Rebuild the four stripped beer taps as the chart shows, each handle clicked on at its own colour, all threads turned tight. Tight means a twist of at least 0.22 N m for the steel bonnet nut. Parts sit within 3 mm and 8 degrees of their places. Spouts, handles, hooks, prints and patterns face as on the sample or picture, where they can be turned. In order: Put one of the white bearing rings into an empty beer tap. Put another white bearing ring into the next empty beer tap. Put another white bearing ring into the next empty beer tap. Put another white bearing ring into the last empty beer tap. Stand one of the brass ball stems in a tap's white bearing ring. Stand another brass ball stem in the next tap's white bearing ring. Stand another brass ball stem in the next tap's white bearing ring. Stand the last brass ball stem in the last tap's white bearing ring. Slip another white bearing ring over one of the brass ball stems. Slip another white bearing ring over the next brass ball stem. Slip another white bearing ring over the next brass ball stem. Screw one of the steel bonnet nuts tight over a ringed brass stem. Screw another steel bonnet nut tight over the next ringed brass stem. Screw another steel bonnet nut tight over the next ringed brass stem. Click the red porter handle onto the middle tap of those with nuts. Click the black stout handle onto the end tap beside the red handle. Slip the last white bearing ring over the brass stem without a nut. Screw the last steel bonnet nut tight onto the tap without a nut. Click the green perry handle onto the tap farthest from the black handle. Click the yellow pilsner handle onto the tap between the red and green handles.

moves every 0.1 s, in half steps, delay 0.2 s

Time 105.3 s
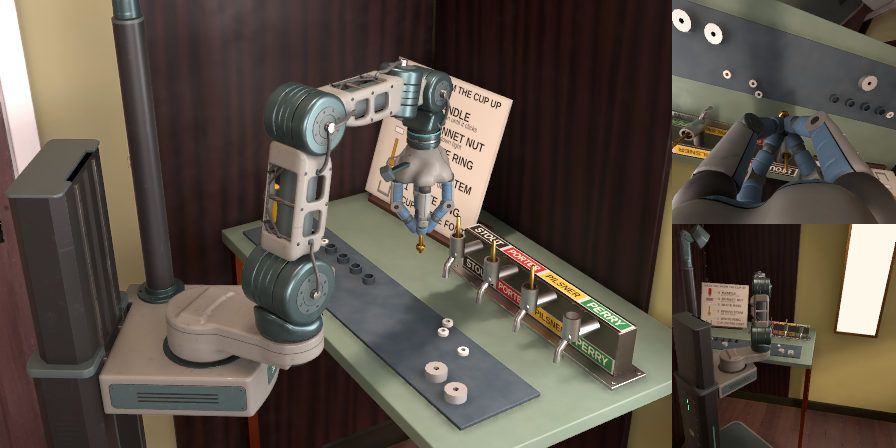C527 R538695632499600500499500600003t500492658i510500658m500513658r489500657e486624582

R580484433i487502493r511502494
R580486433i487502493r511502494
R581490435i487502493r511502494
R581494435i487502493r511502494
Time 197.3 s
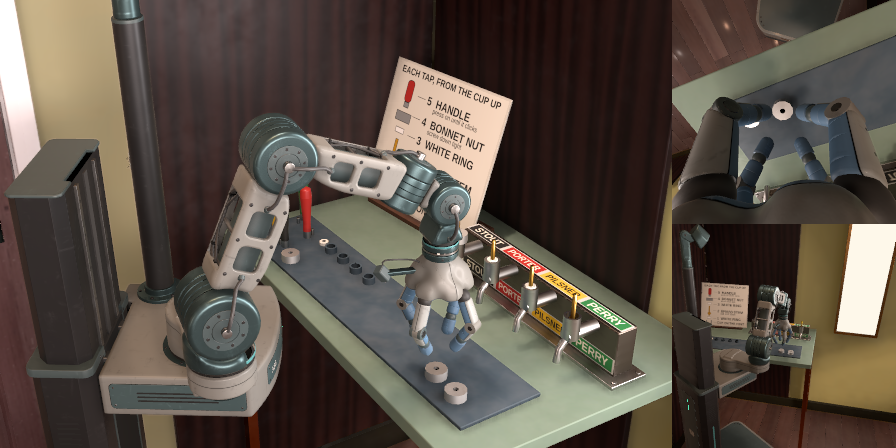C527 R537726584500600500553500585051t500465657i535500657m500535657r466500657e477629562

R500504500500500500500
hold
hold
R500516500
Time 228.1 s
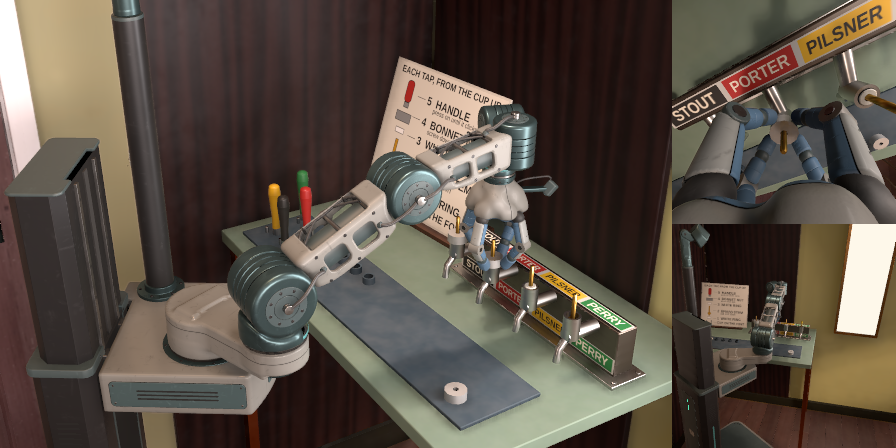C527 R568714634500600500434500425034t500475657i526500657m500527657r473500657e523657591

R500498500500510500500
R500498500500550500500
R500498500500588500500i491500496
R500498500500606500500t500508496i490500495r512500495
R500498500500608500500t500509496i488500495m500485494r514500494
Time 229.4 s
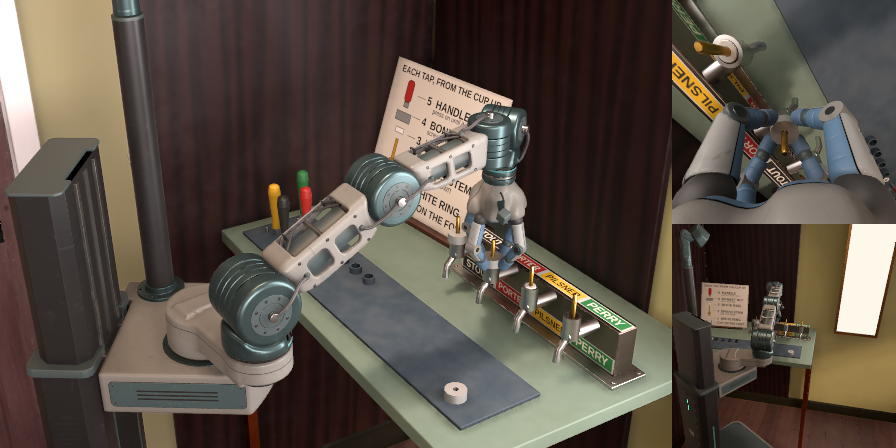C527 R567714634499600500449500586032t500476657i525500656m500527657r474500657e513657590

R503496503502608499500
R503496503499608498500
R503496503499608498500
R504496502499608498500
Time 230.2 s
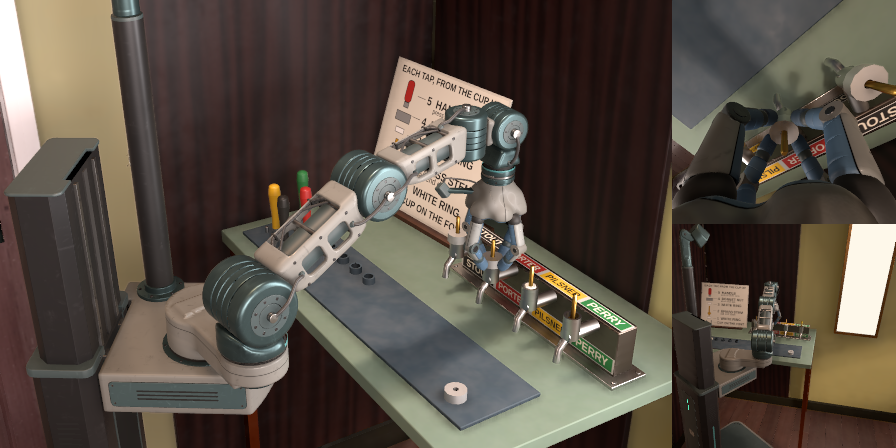C527 R567714634499600500583501555032t500475657i525500656m500526657r474500657e509658594

R504496499502614499500t500511495m501484492
R504496499502608499500i486500494m501484492e500484497
R504496499502608499500m502484493e506498495
R503496497500608500500m502483493
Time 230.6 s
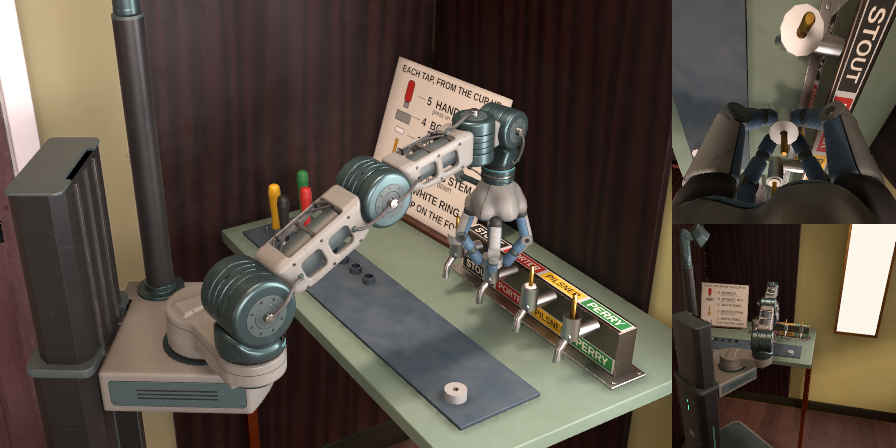C527 R567714634500600500597500477032t500475657i525500656m500526657r474500657e510658591

R503496497502608499500m502483493
R502496499500608500500m502483493
R502496499500608500500m502483492e498510501
R502496499500608500500m502483492e504500492
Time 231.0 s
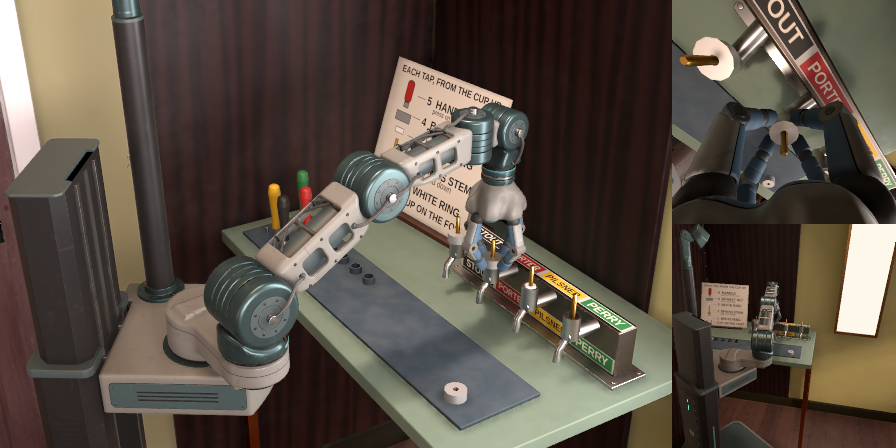C527 R567714634500600500541500409032t500475657i525500656m500526657r474500657e509657593

R502496499500608500500m502483492
R502496499500608500500m502483492
R500496500502608499500m502483492e491496520
R500496500500608497500m502483492e495488532
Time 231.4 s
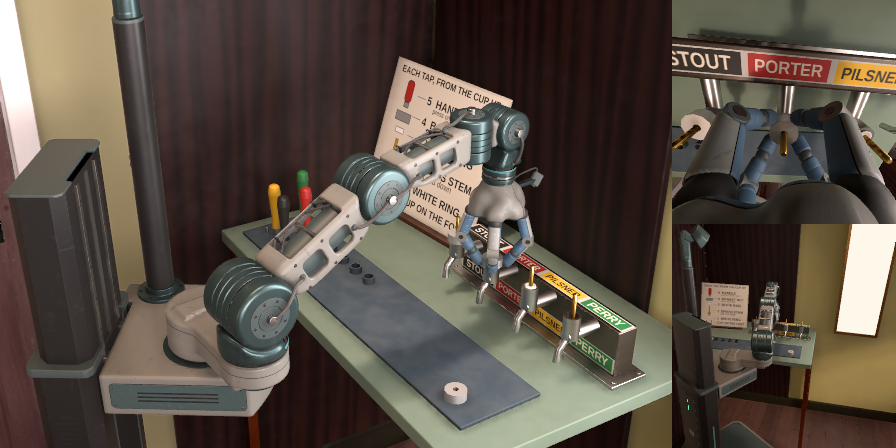C527 R568714634499600500471499404032t500476657i525500656m500527657r473500657e510658592

R500496500499608498500m502483493e507488543
R500496500497598500500m502483492e514490543
R500496500497558500500m502483492
R500498500497520500500m502482492
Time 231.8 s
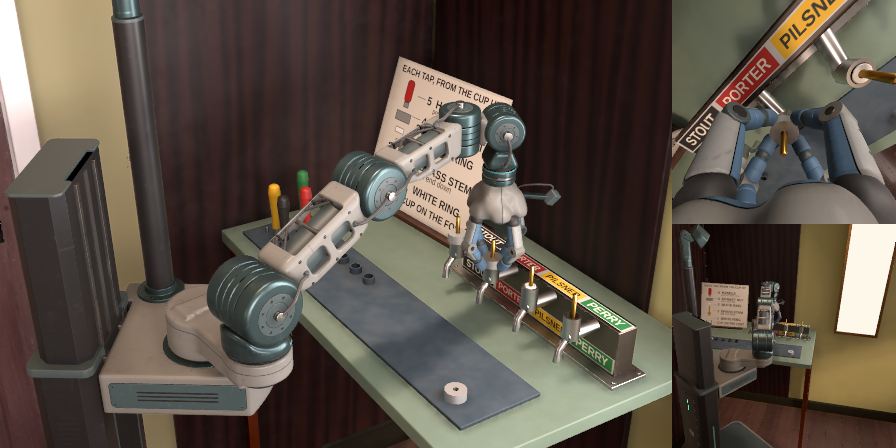C527 R568714634500600501407500464033t500476657i525500656m500527657r474500657e510659601

Rm502482492
R499500498500498500500i486501494m502482492r516501493
Ri486501494m502482492r516501493
Ri486501494m502482492r516501493
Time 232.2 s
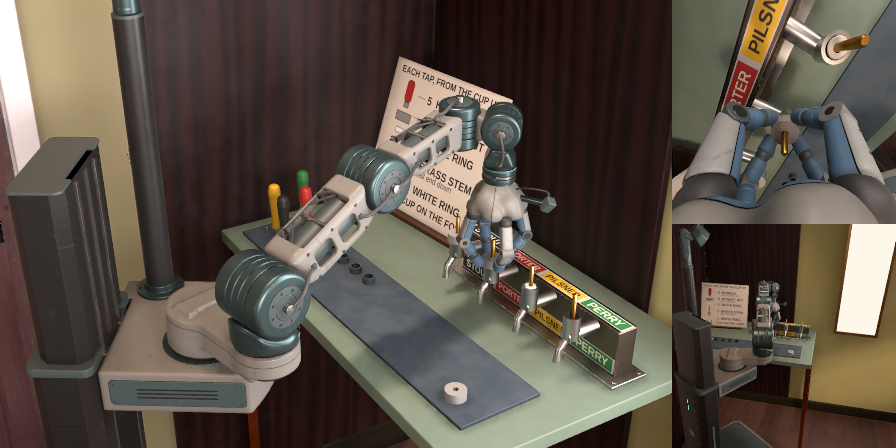C527 R568714634500600500402500479033t500476657i526500657m500528657r473500657e511658602

Ri486501494m502482492r516501493
Ri486501494m502482492r516501493
R500498500500522500500i486501494m503482492r516501493
R500498500500556500500i486501494m503482492r516501493e513498526
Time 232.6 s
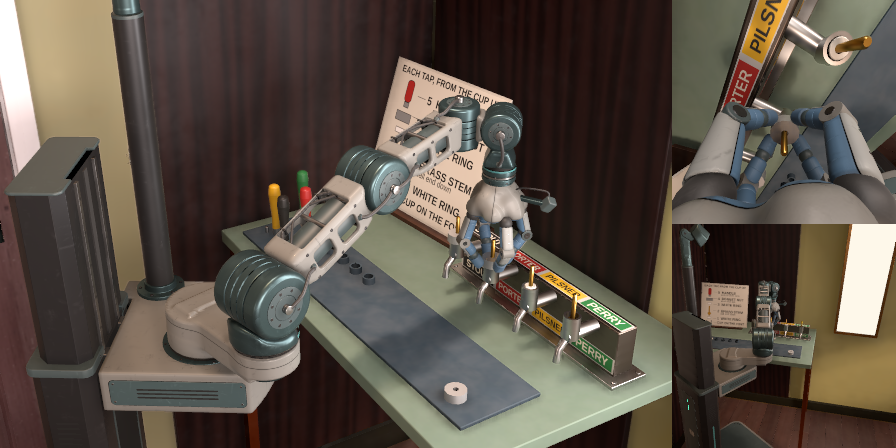C527 R568714634500600501402500478033t500476657i526500657m500528657r473500657e511658601

R500500500500562500500i486501494m503481492r516501493
R500500503500534500500i486501494m503481492r517501493
Rt500509497i485501494m503481492r515501494
Ri485501493m503481491r515501493
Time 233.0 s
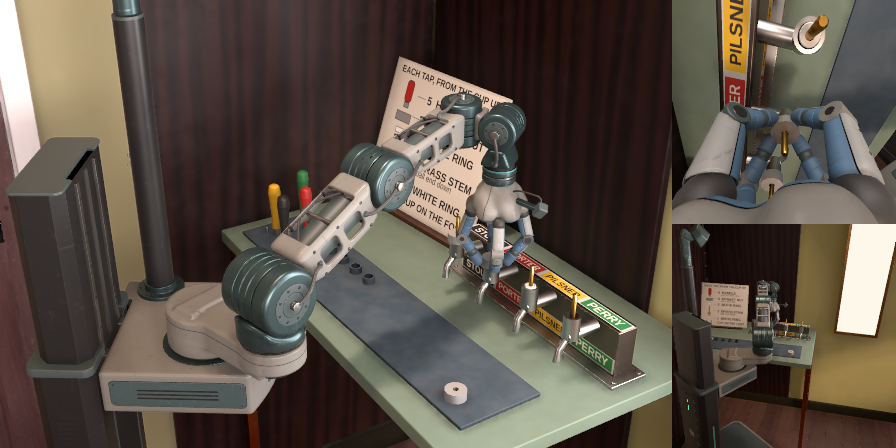C527 R568714634500600501401500511032t500476657i526500657m500528657r474500657e513658605

Ri485501493m503481491r515501493
R500500500498502501500t500505498i492501497m501490496r507501497
Rt500500499i499500500m500501500r499500500
Rt500498500i502500500m500502500r498500500
R498498501t500496500i504500500m500504500r496500500
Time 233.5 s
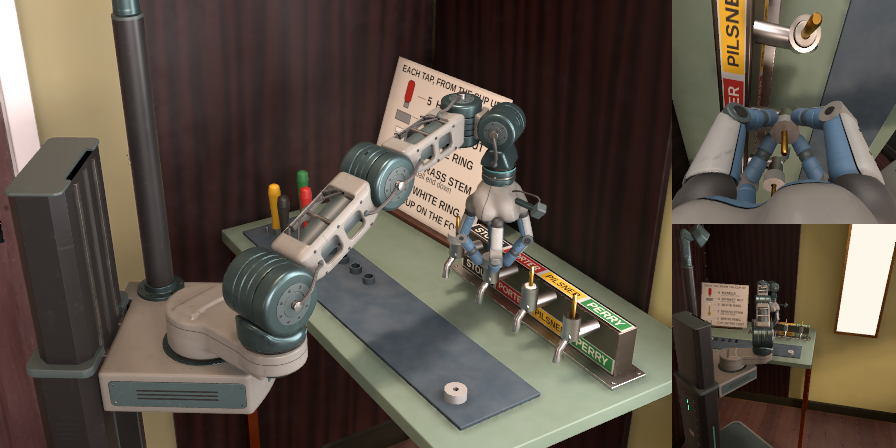C527 R568714634500600500401500511033t500476657i526500657m500528657r474500657e513658605

R498492501500494500500t500491500i508500500m500507500r493500500
R500478500500478500500t500491500i508500500r493500500
R500460500500458500500t500494500i505500500m500503500r495500500
R500440500500436500500
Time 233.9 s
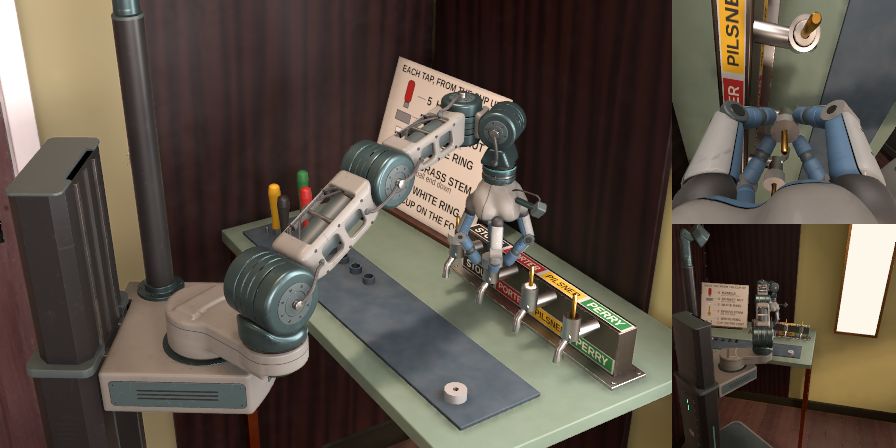C527 R568713634500600500400500510041t500472657i530500657m500532658r470500657e513657605

R498432494500420500500
R495436484500412500500
R489452470502414499500
R484472454502418499500
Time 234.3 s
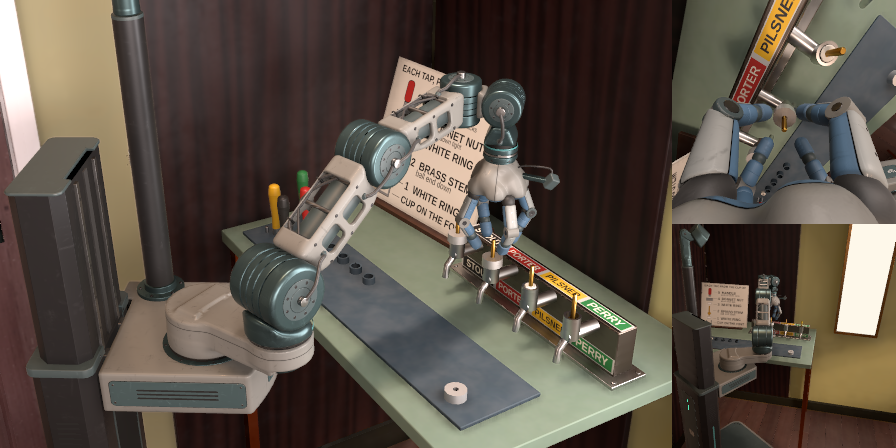C527 R567700633500600500409500458051t500466657i535500657m500535658r465500657e509642600

R474488433500416500500
R469498417500412500500
R466506407500406500500
R465514405501398502500
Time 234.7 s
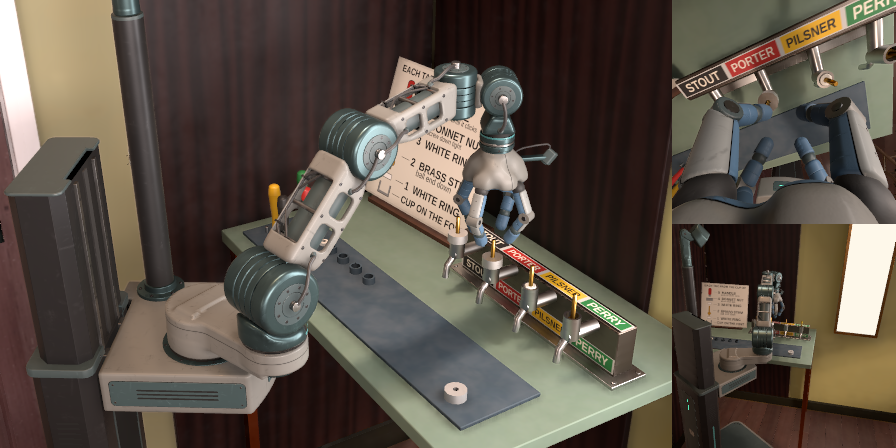C527 R564695624500600500446500416051t500466657i535500657m500535658r465500657e504639591

R465520410501394502500
R467524408500394500500
R468528410500394500500
R469534414501394502500e453480442
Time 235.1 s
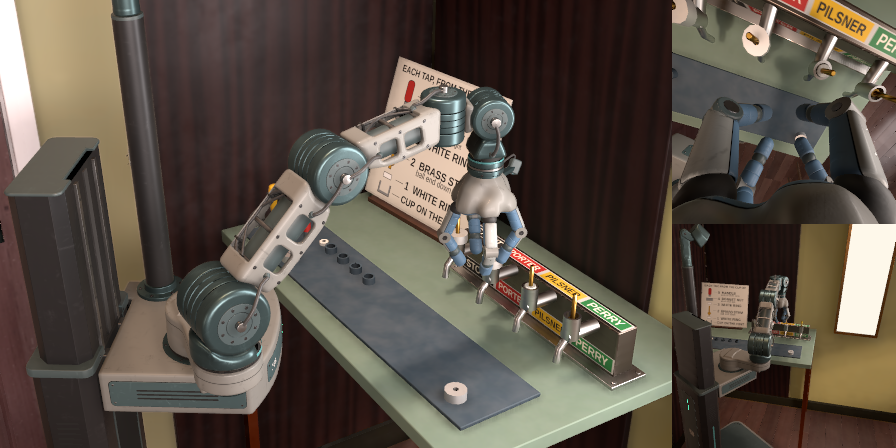C527 R555699602501600500529500404051t500466657i535500657m500535658r465500657e488642572

R469542417500394503500e458468454
R470550419501394502500e459482461
R471560423500400500500e465498472
R476568432500408500500e475504479
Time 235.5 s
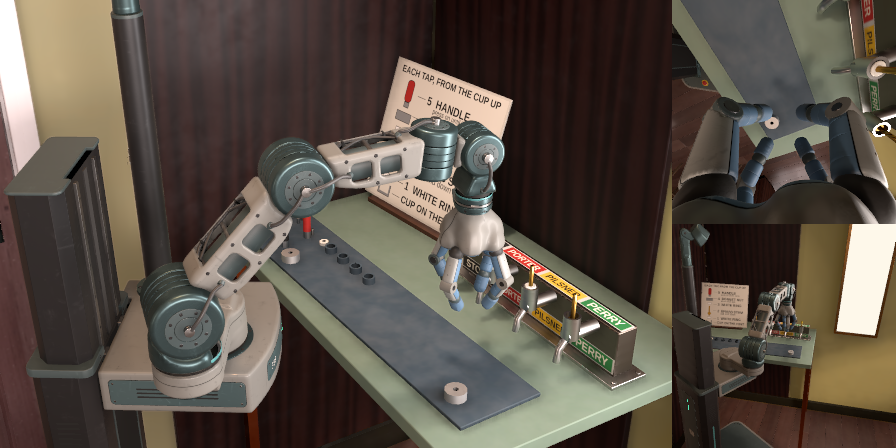C527 R549707583500600500589500455051t500466657i535500657m500535658r465500657e478639562

R481570451500422500500
R489564470500442500500
R493552485499464498500
R498536494497484500500
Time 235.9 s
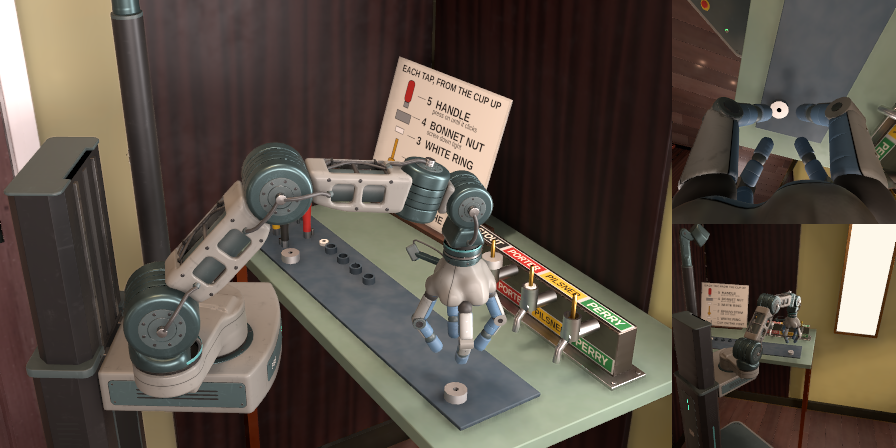C527 R544720571500600501599500511051t500466657i535500657m500535658r465500657e475639559

R500520500
R501508502
hold
hold
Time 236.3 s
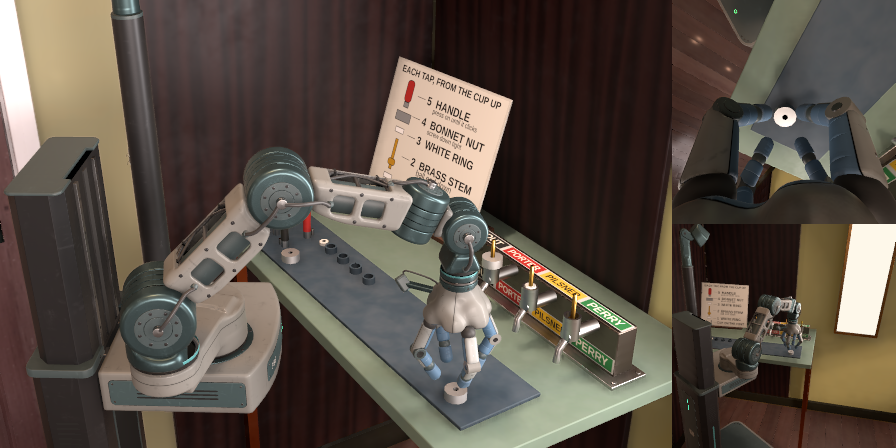C527 R543729569500600500596500528051t500466657i535500657m500535658r465500657e476641559

R502518499
R503536500
R503538500
R500530500
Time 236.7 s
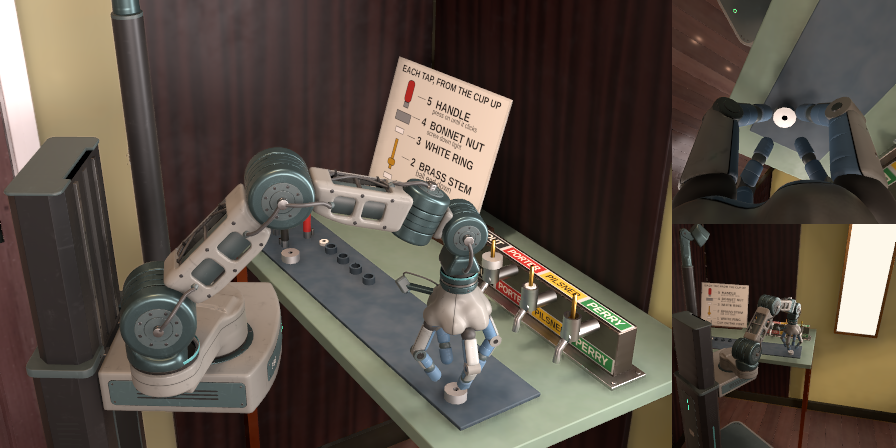C527 R543730569500600500596500528051t500466657i535500657m500535658r465500657e476641559

R499524498
R500520500
R501512502
R500508500e501508502
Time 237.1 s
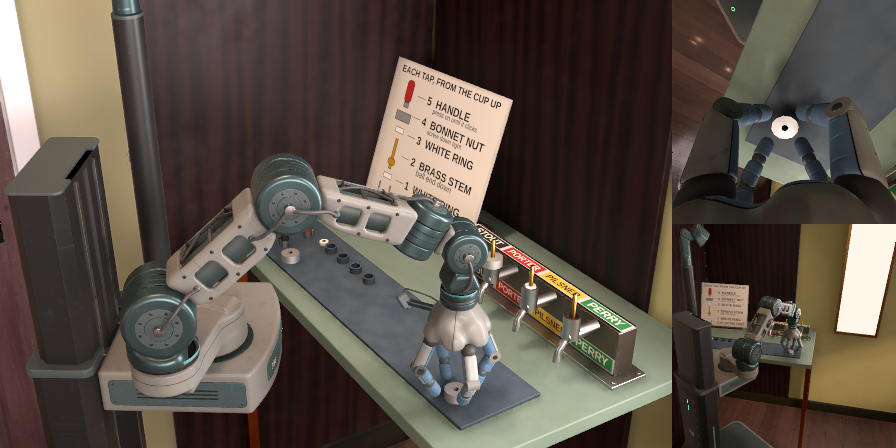C527 R544738569500600500596500528051t500466657i535500657m500535658r465500657e478644559

Re496506501
hold
hold
hold
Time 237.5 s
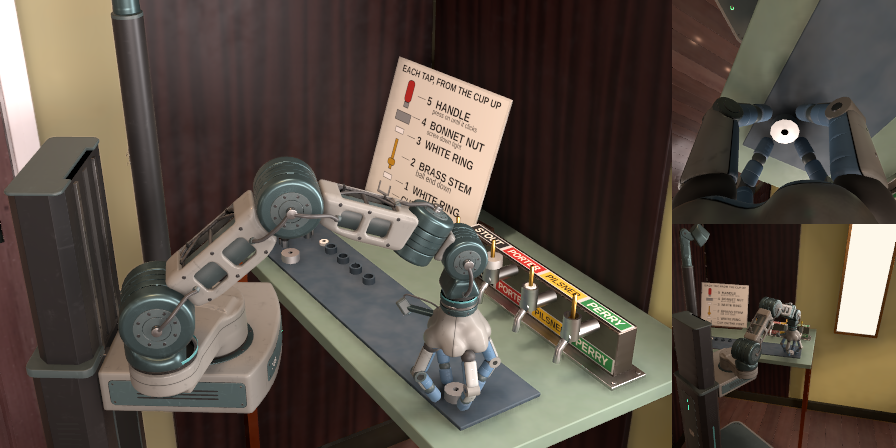C527 R544740569500600500596500528051t500466657i535500657m500535658r465500657e478645560

Rt500511500i489500500m500489500r511500500
R502500499501498502500
Rt500501500i498500500m500497499r502500500
R502500499500500500500t500502499i494500498m500493497r506500498
Rt500506497i489500495m500487494r511500495
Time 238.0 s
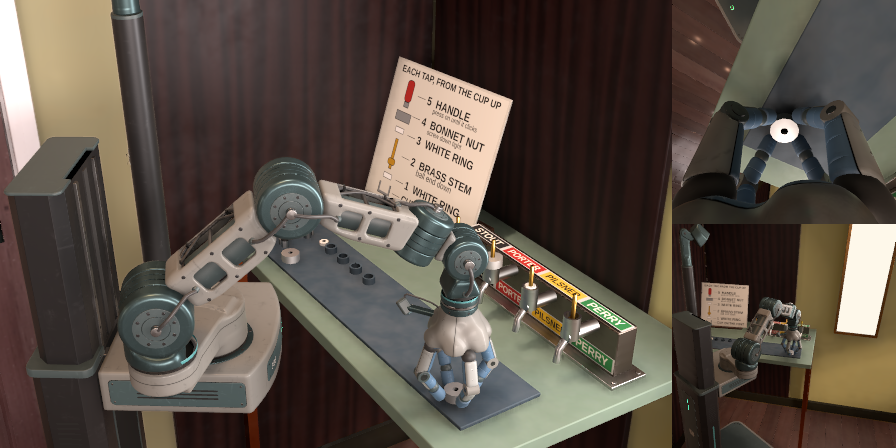C527 R544739569499600500596500529036t500473658i527500658m500528658r472500658e479645559

Rt500512496i483500493m500482493r517500493
Rt500510496
hold
hold
